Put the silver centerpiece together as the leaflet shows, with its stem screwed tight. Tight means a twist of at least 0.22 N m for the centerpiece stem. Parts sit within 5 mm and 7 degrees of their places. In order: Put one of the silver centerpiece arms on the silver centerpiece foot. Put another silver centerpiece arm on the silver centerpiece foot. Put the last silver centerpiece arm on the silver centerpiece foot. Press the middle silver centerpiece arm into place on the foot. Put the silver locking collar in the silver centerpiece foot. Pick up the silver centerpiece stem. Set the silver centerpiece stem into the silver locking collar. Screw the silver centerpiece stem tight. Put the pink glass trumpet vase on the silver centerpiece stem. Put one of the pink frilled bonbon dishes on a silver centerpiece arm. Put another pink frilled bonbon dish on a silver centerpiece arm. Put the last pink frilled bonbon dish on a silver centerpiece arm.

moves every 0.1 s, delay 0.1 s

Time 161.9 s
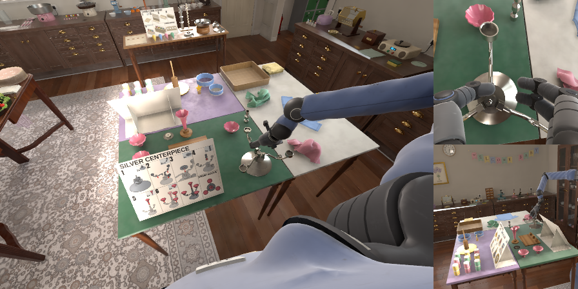C550 R558683404495588547597493523038t500469659i515530660m485530660e654554342 E476549

R497505498
R496506498
R496505499
R497505499
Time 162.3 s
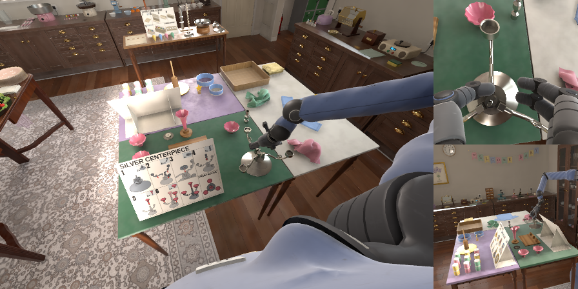C550 R558686404495588547597493523038t500469659i515530660m485530660e653554344 E476549

R498505498
R499505497e515510482
R499506498e514509482
R500507498e511504485
